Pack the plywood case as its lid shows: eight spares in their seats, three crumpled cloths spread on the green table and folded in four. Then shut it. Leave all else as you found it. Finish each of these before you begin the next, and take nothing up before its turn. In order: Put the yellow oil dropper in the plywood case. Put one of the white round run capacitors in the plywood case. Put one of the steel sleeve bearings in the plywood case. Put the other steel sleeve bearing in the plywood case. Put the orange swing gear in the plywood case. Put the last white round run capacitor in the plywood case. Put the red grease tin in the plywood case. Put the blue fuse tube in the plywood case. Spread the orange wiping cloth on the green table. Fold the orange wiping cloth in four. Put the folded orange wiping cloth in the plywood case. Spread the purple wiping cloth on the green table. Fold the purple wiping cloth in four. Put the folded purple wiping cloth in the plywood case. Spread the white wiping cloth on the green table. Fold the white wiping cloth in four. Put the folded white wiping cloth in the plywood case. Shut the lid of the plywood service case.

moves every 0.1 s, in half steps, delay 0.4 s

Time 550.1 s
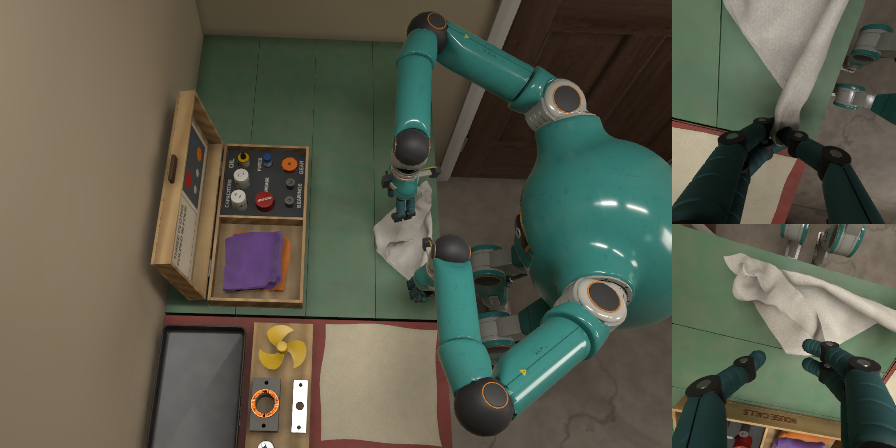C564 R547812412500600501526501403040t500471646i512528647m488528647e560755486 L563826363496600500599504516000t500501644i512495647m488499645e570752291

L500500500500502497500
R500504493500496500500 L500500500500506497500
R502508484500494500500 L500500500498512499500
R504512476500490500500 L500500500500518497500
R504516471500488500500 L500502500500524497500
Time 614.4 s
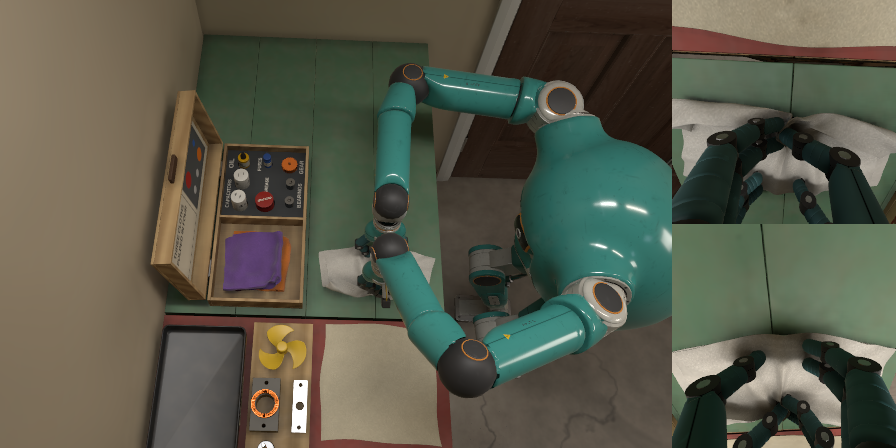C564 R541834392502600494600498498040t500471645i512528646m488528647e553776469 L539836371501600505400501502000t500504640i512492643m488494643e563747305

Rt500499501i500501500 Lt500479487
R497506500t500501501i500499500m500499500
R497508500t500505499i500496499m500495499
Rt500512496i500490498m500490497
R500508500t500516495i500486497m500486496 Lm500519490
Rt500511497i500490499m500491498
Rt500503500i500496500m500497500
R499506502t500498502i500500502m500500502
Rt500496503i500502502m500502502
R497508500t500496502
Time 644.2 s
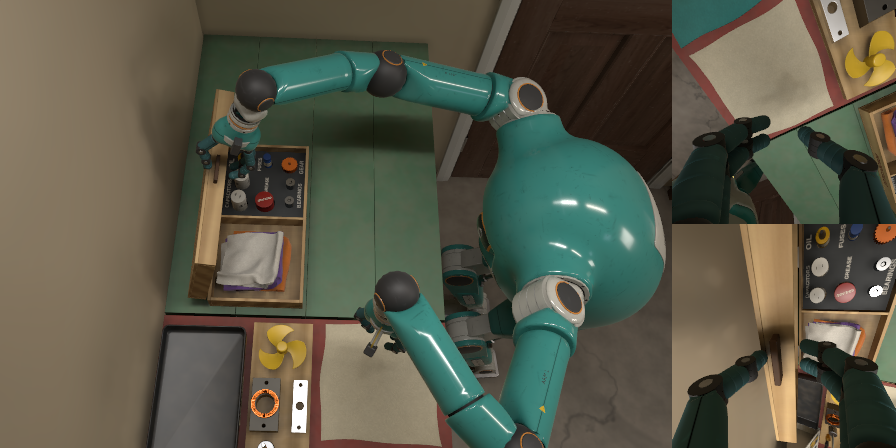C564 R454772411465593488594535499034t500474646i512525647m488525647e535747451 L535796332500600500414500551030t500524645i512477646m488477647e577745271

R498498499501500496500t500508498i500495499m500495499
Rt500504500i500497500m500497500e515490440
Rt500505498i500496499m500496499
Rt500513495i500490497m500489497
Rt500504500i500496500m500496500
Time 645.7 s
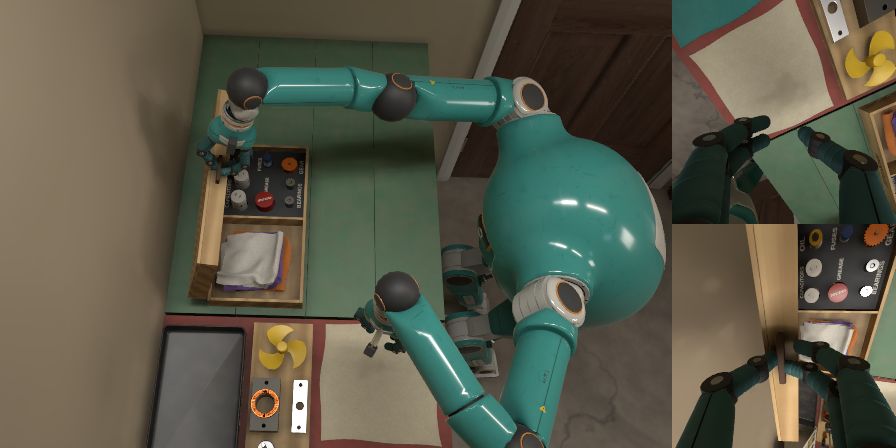C564 R454771411470595489595530499008t500487644i512518646m488506643e538745436 L535796332500600500414500551030t500524645i512477646m488477647e577745271

R496498499500500503500t500505498i500495498m500498499e495502528
R496498499501500506500t500499500i500501500m500500499e489504536
Rt500498500i500502500m500501500e495504535
R501500498502500504500t500498500i500503500m500502500
R506500499
R510502500503500502500i500499500
R511500498503502502500
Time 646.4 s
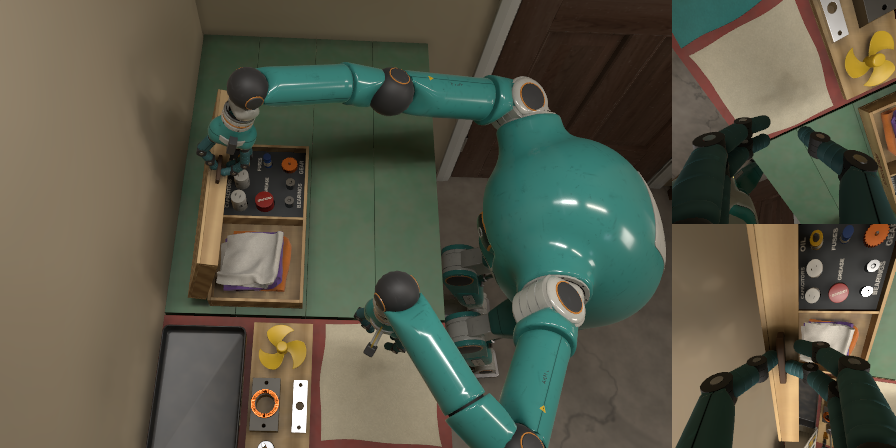C564 R454771411468594489595532498011t500485644i512519646m488508643e536745442 L535797332500600500414500551030t500524645i512477646m488477647e577745271

R513500499503502502500t500502499i500496500m500498500
R513500499503500502500
R511502498503500502500t500497501i500497500m500506503
R510502500502502504500t500499501i500499500m500505503
R510502500t500507498i500495498m500499500
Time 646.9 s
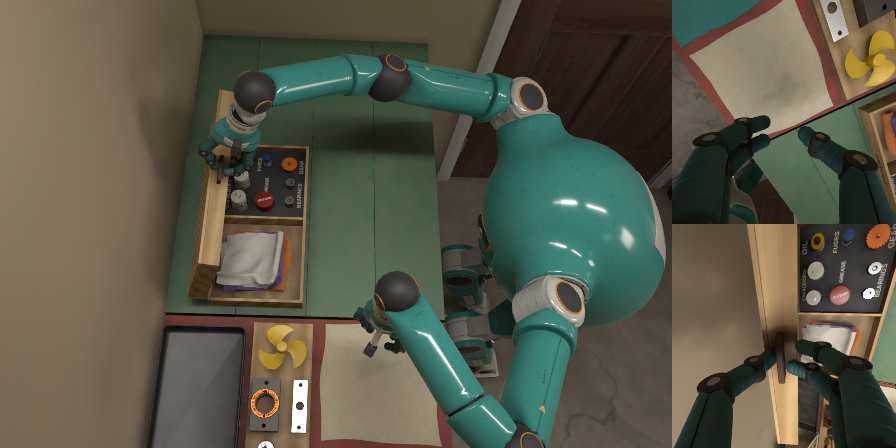C564 R456771411466594492594534498014t500484644i512519646m488510643e535746450 L535796332500600500414500551030t500524645i512477646m488477647e577745271

R510502500500500503500t500517493i500488495m500489496
R508502499t500522489i500484493m500484493
Rt500514493i500490496m500488495
R500500500500500500500t500512495i500493498
Rt500509497i500495499m500490496
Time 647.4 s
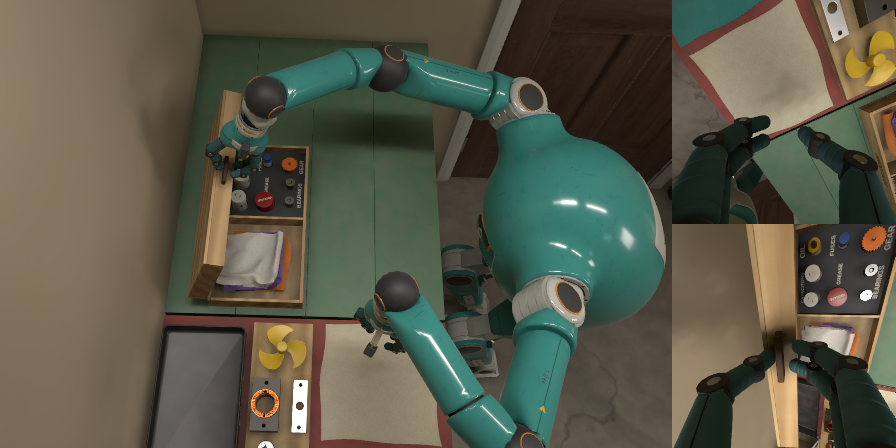C564 R459772411463593495593537498010t500486644i512515645m488511645e535746456 L535796332500600500414500551030t500524645i512477646m488477647e577745271

Rt500507497i500496499m500491497
R501500498t500505498i500497499m500495498
R508504499501500506500t500502499i500499499m500498499
R517506500500500510500t500500499i500500499m500500499
R526510498500500514500t500500499i500501500m500501500
R531514497500500517500
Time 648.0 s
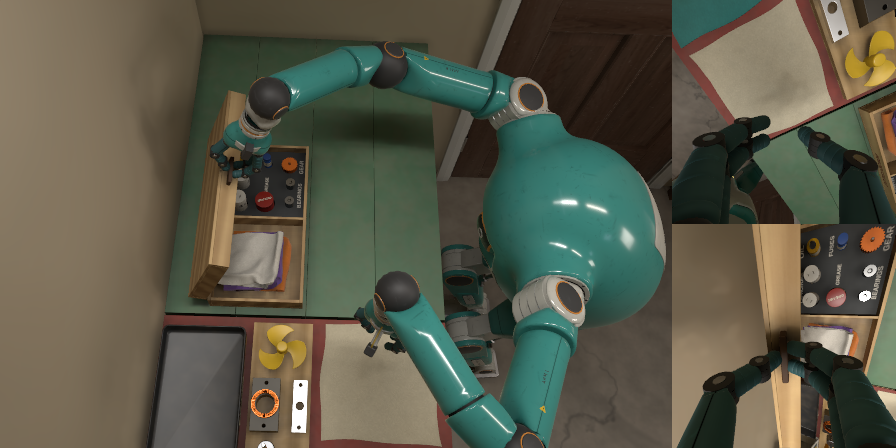C564 R459772411463593495593537499004t500489643i512510644m488510645e535746457 L535796332500600500414500551030t500524645i512477646m488477647e577745271

R536516498500500517500
R536516498498500516500t500501500
R533516499498500516500
R533516499501500516500
R534518500501500516500
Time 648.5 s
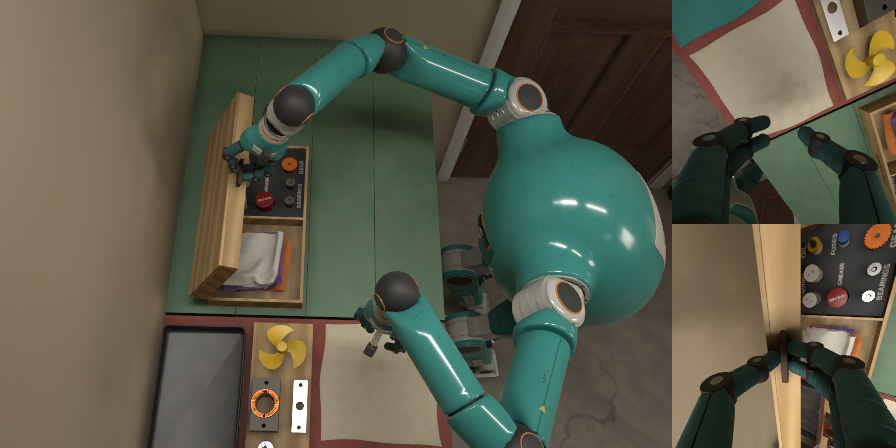C564 R466775411450587495587550499006t500488643i512512644m488512645e536749471 L535796332500600500414500551030t500524645i512477646m488477647e577745271

R533520499500498517500
R533520499498498516500m500499499
R531522497498498516500e509504526
R530522499498498516500t500501499m500498499
R530522499498500516500
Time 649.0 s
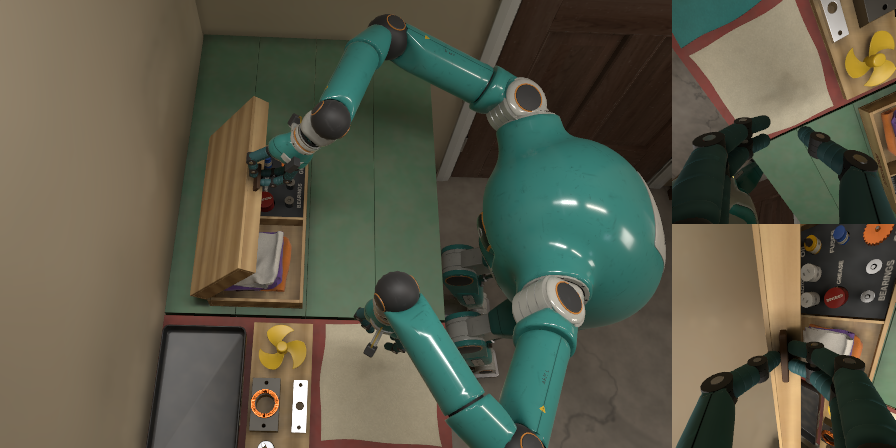C564 R475780410437578495578563499007t500488643i512512644m488512645e538751481 L535796332500600500414500551030t500524645i512477646m488477647e577745271

R528524498500500517500i500499499
R528526498500500517500
R527526500500500517500t500501500
R526528498500500517500
R524528500500498517500
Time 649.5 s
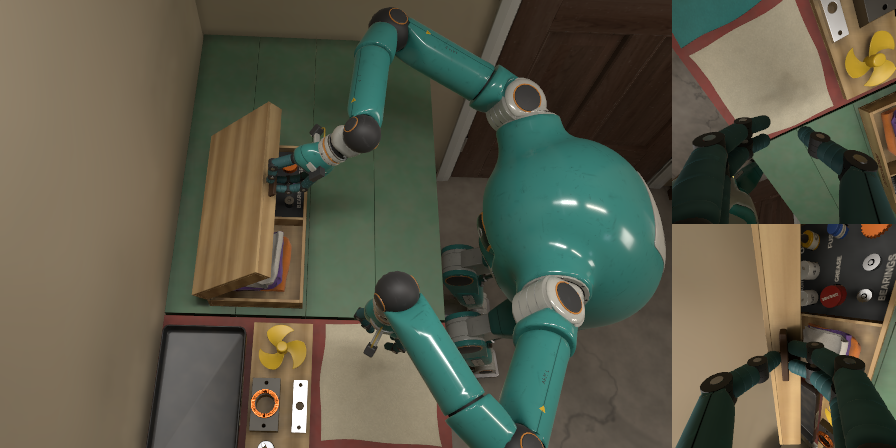C564 R483786410426567494567574499006t500488642i512512644m488512645e540753487 L535796332500600500414500551030t500524645i512477646m488477647e577745271

R523528499498498516500t500502500
R519524501498498513500i500499500m500498500
R514518500500498510500
R507508500t500501499
R501502498m500497499
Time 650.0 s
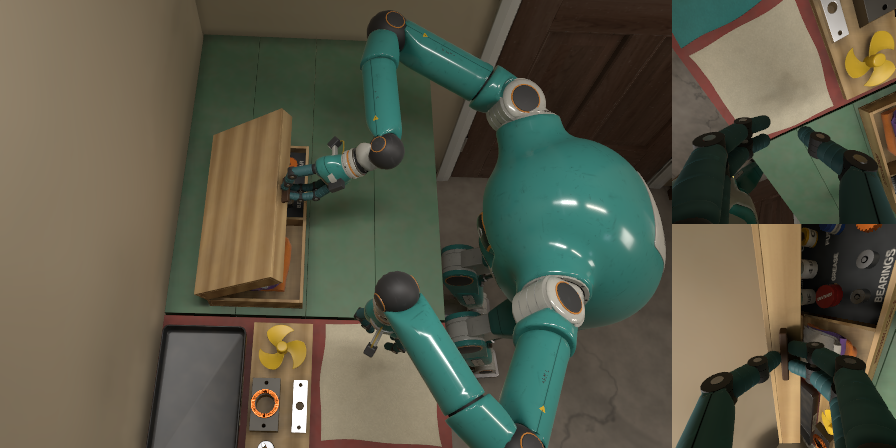C564 R489793410416554493554584499006t500489643i512512644m488512645e539758489 L535796332500600500414500551030t500524645i512477646m488477647e577745271

hold
R500500500i500498499
Rm500497499
R504506501499500504500
R510514500500500507500i500498500m500496499
R514522500500500510500
R516524499499500512500
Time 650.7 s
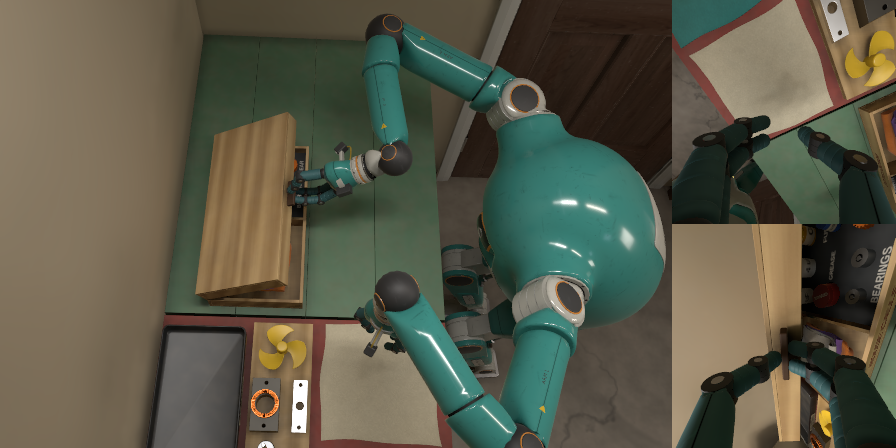C564 R491795410414550492551586499006t500489642i512512644m488512645e539760489 L535796332500600500414500551030t500524645i512477646m488477647e577745271

R517526500500500514500m500497498
R516528502500498514500
R514528500500498514500
R514528500500500514500i500498499
R514530500501500513500
